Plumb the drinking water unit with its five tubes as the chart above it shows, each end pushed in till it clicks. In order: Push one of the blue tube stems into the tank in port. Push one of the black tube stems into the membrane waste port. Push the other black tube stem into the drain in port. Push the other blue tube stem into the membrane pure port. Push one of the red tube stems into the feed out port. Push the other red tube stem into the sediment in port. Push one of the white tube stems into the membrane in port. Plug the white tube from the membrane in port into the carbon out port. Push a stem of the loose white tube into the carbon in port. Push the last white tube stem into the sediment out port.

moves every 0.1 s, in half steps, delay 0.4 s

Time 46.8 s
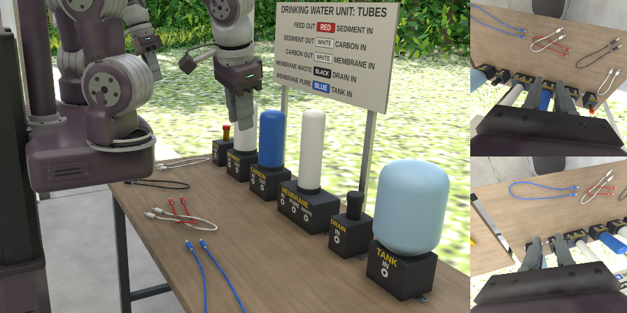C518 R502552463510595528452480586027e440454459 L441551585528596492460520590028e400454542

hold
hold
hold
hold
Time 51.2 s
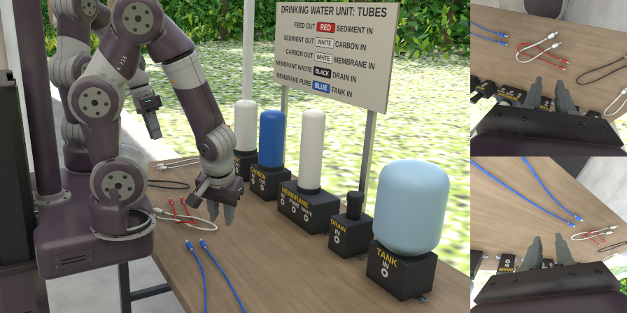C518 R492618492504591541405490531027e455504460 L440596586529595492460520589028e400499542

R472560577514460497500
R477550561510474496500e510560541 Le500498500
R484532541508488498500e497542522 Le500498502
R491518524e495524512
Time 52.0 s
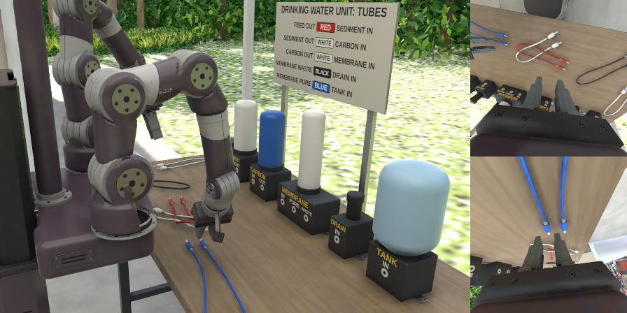C518 R480645525479582553407499463024e476531481 L440596586529595492460520589028e401498543

R500502500
R500504500504500500500
R500506498506500502500e502516492 Le502500500
R500506498506500502500e502518492
R500508498506500502500e502516492 Le498500498
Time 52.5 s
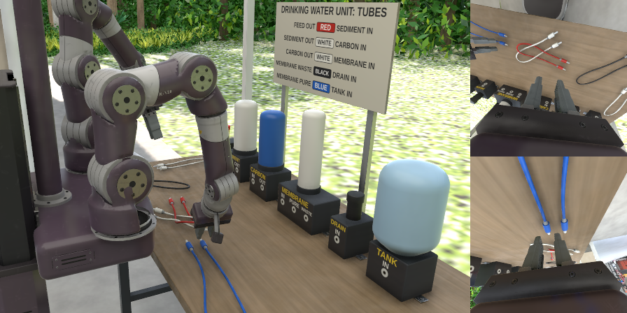C518 R480645526479582554407500464024e475532482 L440596586529595491460520589028e401498542

R500508498506502502500
R500506498506502502500
R500506500506500502500
R500508500506500500500e500516494 Le500498500
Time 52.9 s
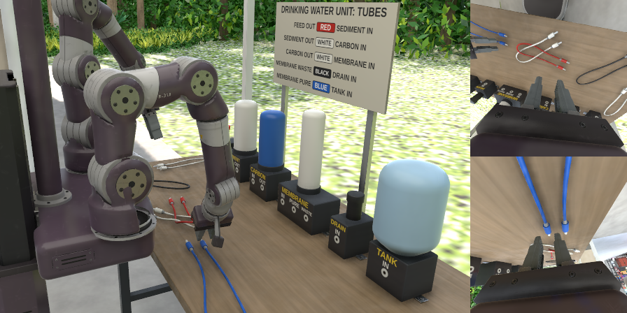C518 R480647526478580556407500464024e476534481 L440596586529595491460520589028e401498542

R500510498e496516496
R500510498e496512496 Le500500498
R498510498
R500508500
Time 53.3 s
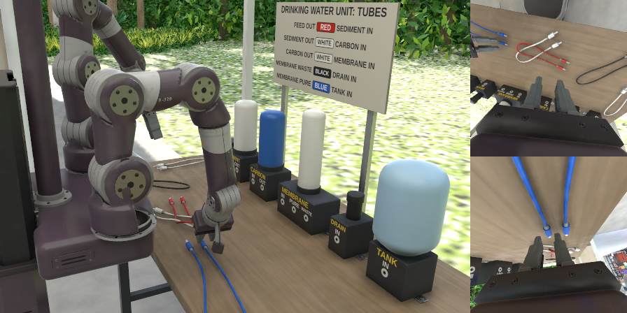C518 R480648526477577560407500464024e477538480 L440596586529595491460520589028e401498542

R500510500
R500510500
R500510498
R500510498
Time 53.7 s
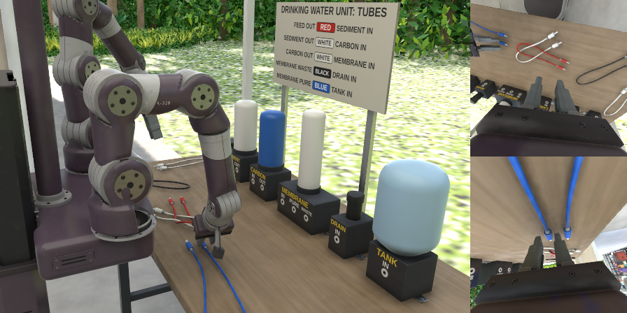C518 R480651526477576561407501464024e477541479 L440596586529595492460520589028e400498542

R500510500
R498510500
R500498500
hold
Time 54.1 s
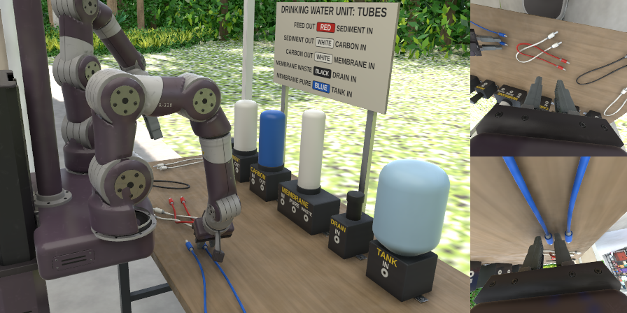C518 R480653526477576561407500464024e478543479 L440596586529595491460520589028e401498542

R500500500
R498500498
hold
hold
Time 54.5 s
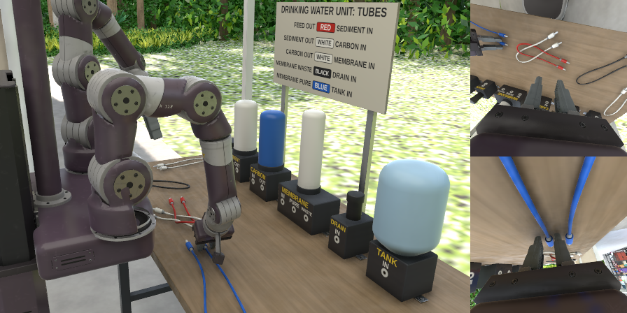C518 R481654526477576561407501464024e478544479 L440596586529595491460520589028e401498542

R498500502500500500497
R496500504500500500475
hold
R498500502
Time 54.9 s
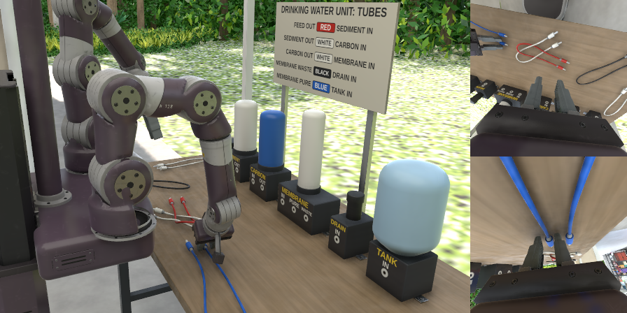C518 R481654526477576561407501464024e478544479 L440596586529595491460520589028e401498542

hold
R500498500
R502488498496500500500
R506474498494500498500
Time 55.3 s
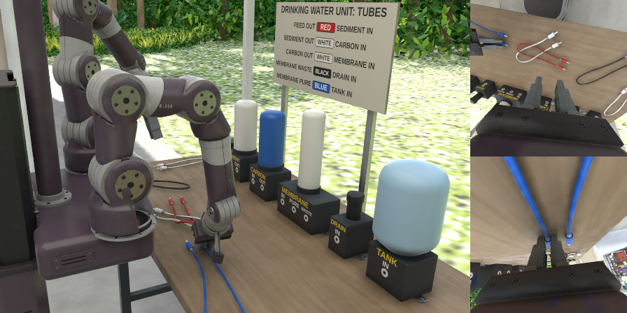C518 R480654526477576561407501464013e477544480 L440596586529595491460520589028e401498542

R512458497490502496500
R524446499484504495500
R544448510482510495500
R565460523484518495500
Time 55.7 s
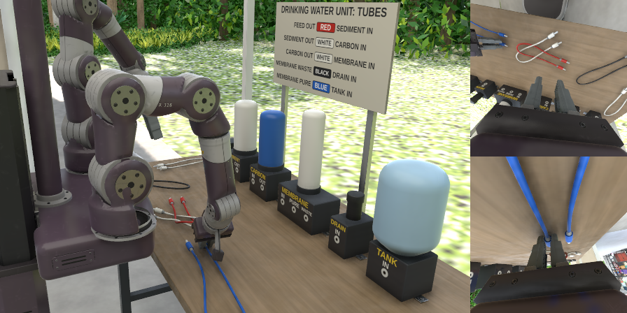C518 R480653526478577560407500464013e477543480 L440596586529595491460520589028e401498542

R589480534488526497500
R602494537492532498500
R609500517496534498500
R609498491496534498500
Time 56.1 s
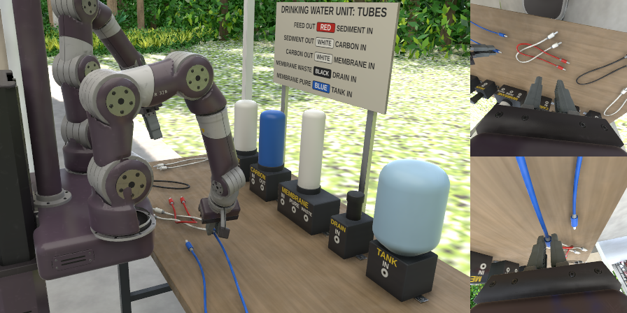C518 R488642528484584552405500470013e474531480 L440596586529595492460520589028e401498542

R606496463498532498500
R605494441498530498500
R601490429498528498500
R596490420498530500500
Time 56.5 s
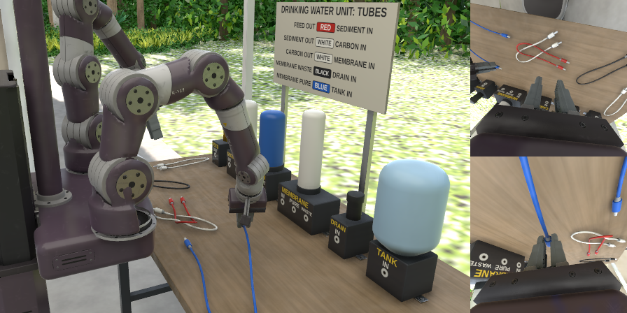C518 R510641533495587549400499493013e481531484 L440596586529595491460520589028e400498542

R578488411500538498500e526492455 Le500500500
R559484403500546498500e508484450
R537478394502554496500
R523476393502560496500
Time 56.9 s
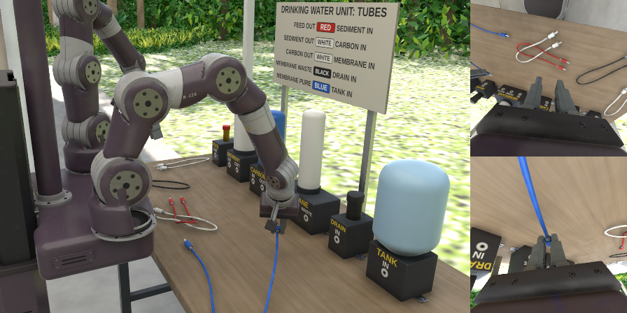C518 R532640520506588548401499514013e490532478 L440596586529595491460520589028e401498542

R526482409504560496500
R539492434504556496500
R560504465502548494500
R575510487502542494500
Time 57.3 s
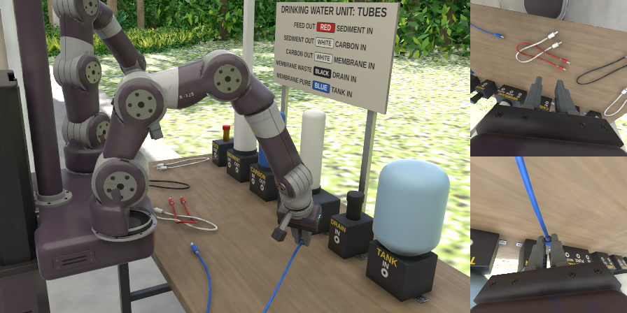C518 R544636499524586544413500549013e492529467 L440596586529595491460520589028e400498542

R574512501502536494500
R566510505502530492500
R546506504502522494500
R528502503500514496500
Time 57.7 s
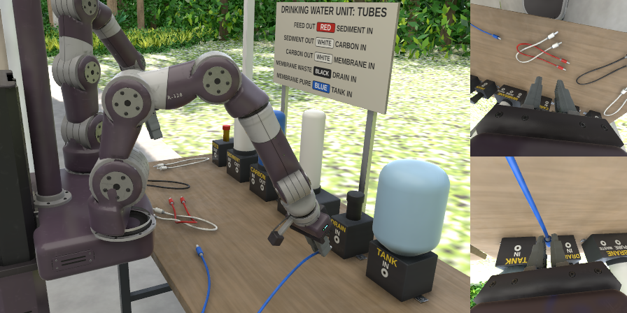C518 R555635488542584534437500578013e489530462 L440596586529595492460520589028e400498542

hold
R502498500
hold
hold
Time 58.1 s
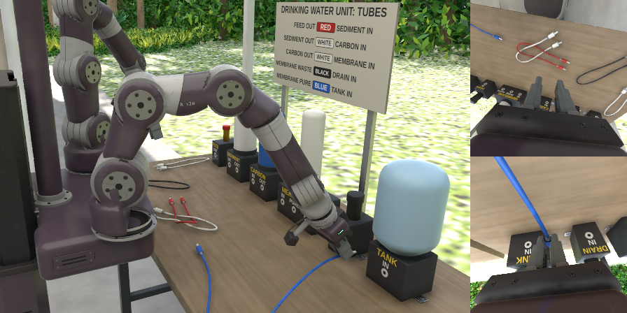C518 R568638489551582526454500589013e494536466 L440596586529595492460520589028e400498542

hold
hold
hold
R498496498
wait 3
R502502494
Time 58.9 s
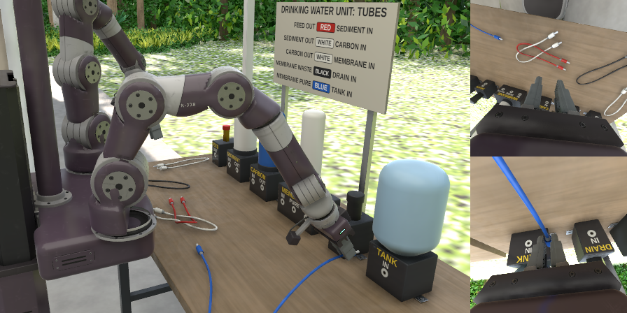C518 R569638489552582525455500590013e494537466 L440596586529595491460520589028e400498542

R509506484
R517512473
R526518465
R532520461502502498500
R532520461
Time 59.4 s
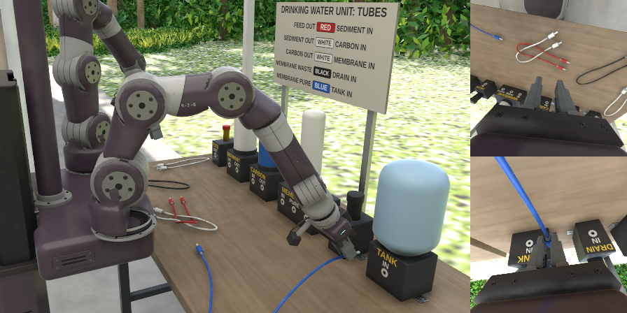C518 R570638488552582525455500589013e495537466 L440596586529595491460520589028e400498542

R527514469
R525508479
R518502491
R510500498
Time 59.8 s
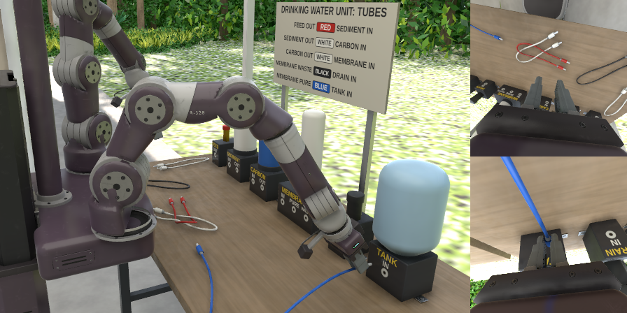C518 R576643480552582526456500590013e500541462 L440596586529595491460520589028e400498542

hold
hold
hold
R500496500
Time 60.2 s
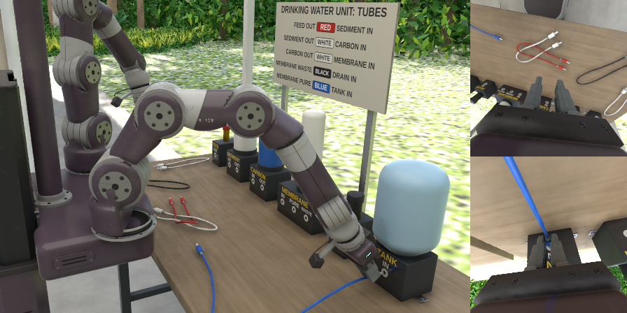C518 R581645477552581526456500590013e504545460 L440596586529595492460520589028e400498542

R504496502
R508496504
R510498504
R512496505
R512494507
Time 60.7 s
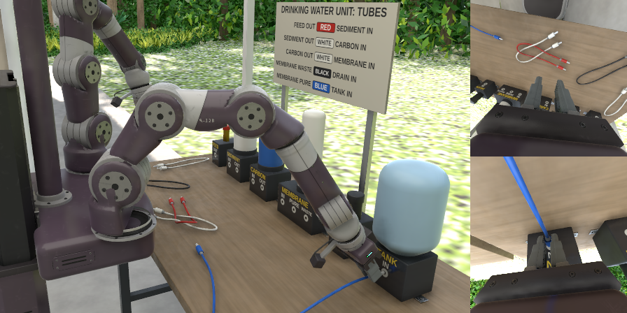C518 R581644477552581526456500590013e505545460 L440596586529595492460520589028e400498542

R512494507
R516496507
R516496507
R518494509502500496500
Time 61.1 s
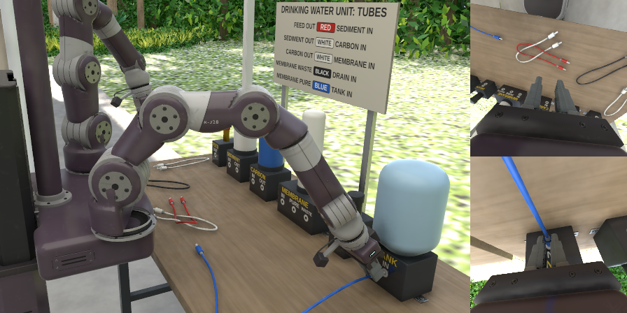C518 R583645478551582526456500590013e507545460 L440596586529595492460520589028e400498542

R522494511502500494500
R524494511502500494500
R526494511
R524492511502500494500
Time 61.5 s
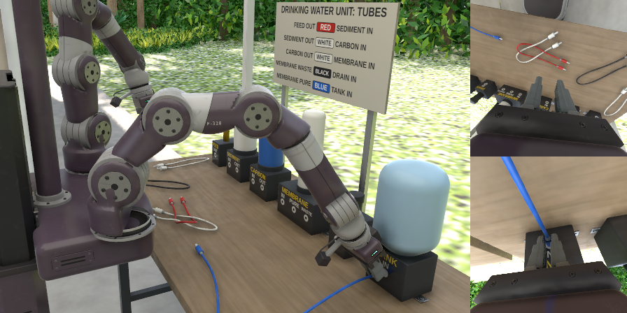C518 R584645478551582525456500590013e508545461 L440596586529595492460520590028e400498542

R527492513
R529492513
R531492515
R502502502500500500500
